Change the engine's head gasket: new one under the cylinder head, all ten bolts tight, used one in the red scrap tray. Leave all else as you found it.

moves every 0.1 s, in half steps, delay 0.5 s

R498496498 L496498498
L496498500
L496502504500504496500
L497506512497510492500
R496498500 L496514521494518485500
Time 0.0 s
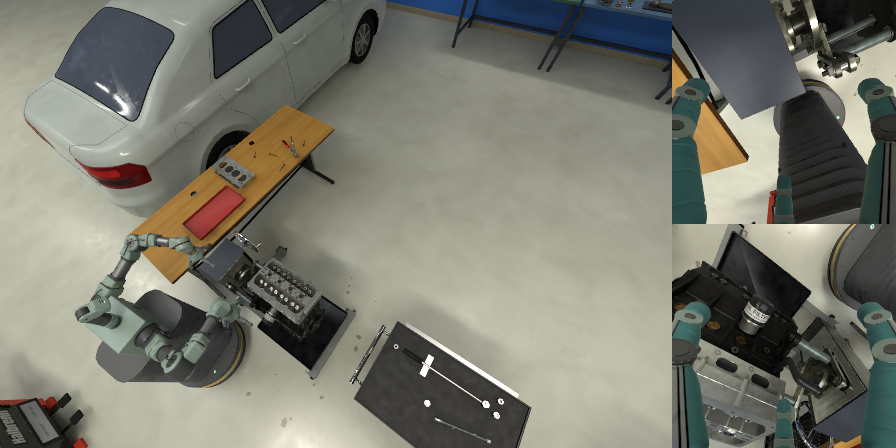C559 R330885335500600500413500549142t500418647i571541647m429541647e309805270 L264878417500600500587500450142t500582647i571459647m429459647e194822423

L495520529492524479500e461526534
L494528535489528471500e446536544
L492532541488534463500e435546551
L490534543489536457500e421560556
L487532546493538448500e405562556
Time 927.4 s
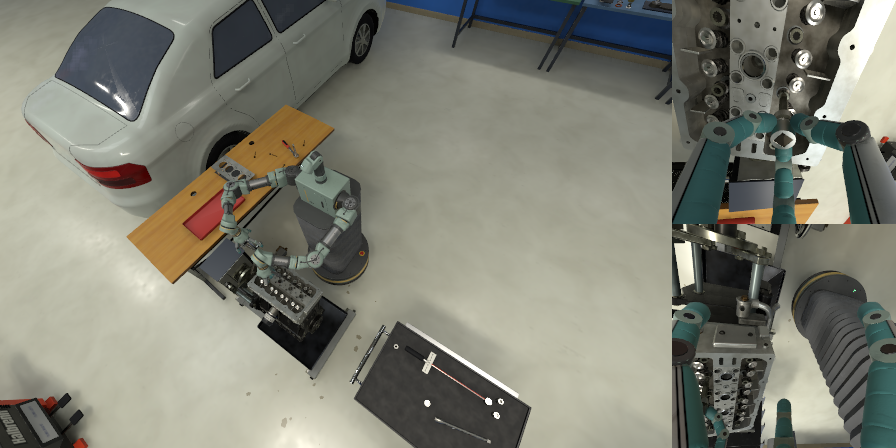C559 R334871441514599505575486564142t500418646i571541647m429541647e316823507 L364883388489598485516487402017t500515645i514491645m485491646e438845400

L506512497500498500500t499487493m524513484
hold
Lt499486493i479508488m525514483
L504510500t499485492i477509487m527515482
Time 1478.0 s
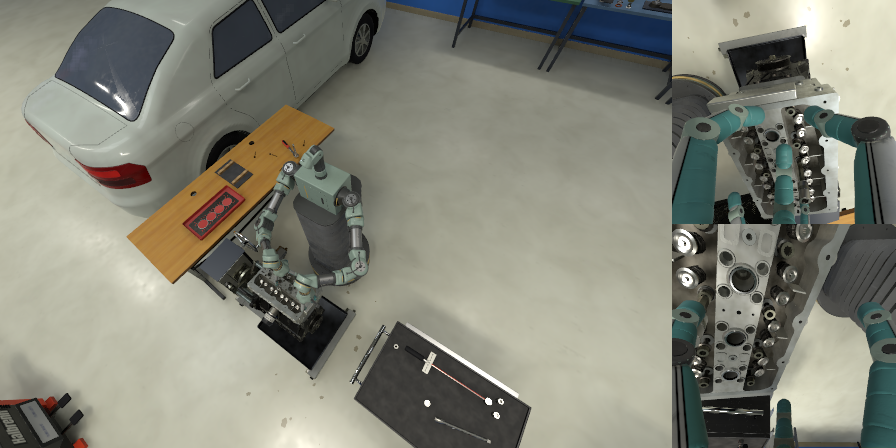C559 R394883395514599505573487567142t500417646i571541647m429541647e362844456 L425872349490598486474483405044t500530647i526485646m475485647e495833382

R482492482t500492497
R479498530t500499500
R473502565
R471504571t500502501
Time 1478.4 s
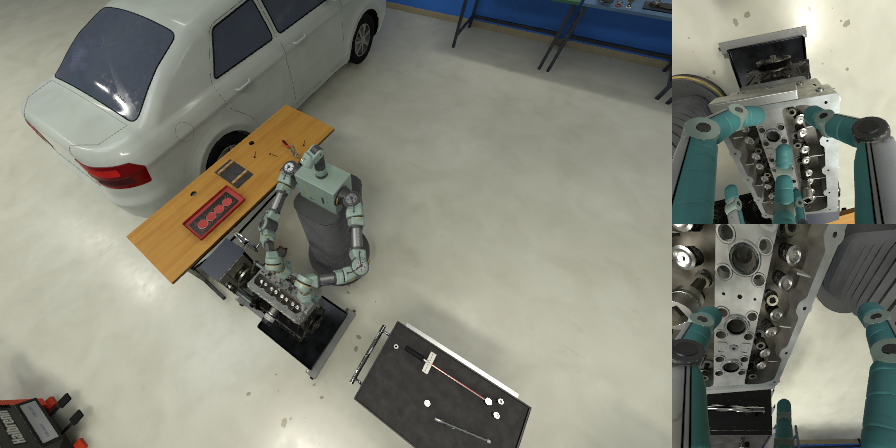C559 R399882389515599506573485566142t500427650i571541647m429541647e371842452 L426872350490598486475483405044t500530647i526485646m475485647e495833382

R483506572t500504501
R502510576t500511505
R516506557t500511504
Rt500504502
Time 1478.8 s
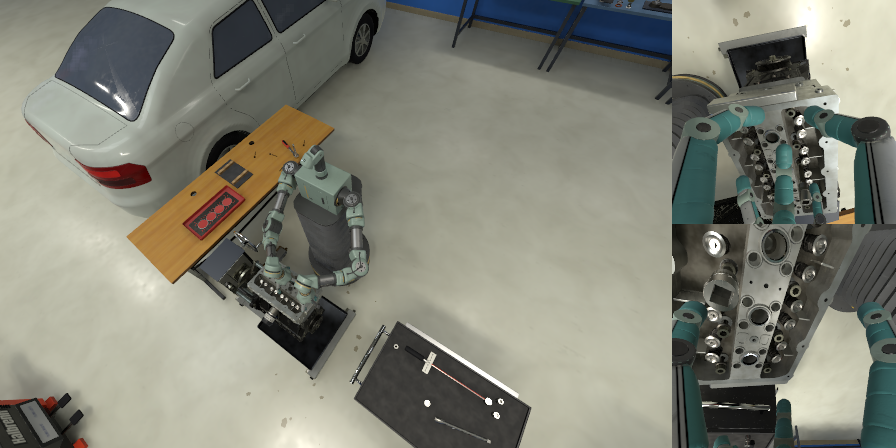C559 R397881383514599506573485567142t500416646i571541647m429541647e376837449 L425873349490598486475484405044t500530647i526485646m475485647e495833382

R505498508t500500499
Rt500498499
hold
hold
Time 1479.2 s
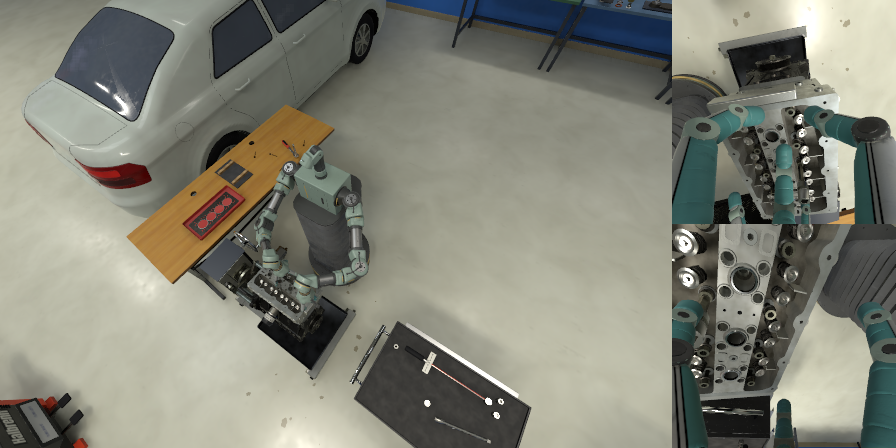C559 R394883397514599505573487567142t500418647i571541647m429541647e360844458 L425872349490598486474483405044t500530647i526485646m475485647e495833382

hold
R504492477
R511488449
R521486433
